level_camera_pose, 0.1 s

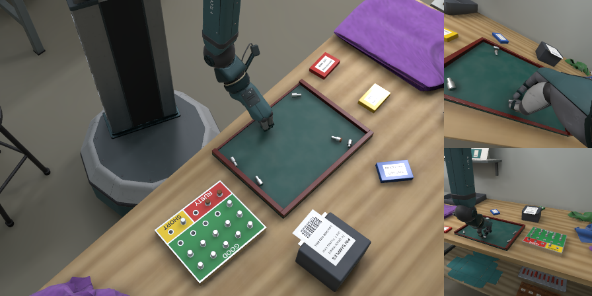R 97 1109 784, 22 97 13, 50 0 -86, 0, tips 15 37 124, 16 60 125, 6 43 73. Camera 1133, -1 84 54, 100 1 0
R524777446522597513550500414000t500500500i500500500m500500500

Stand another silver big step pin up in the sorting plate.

R524778446549586512525499403000t500502499i500499499
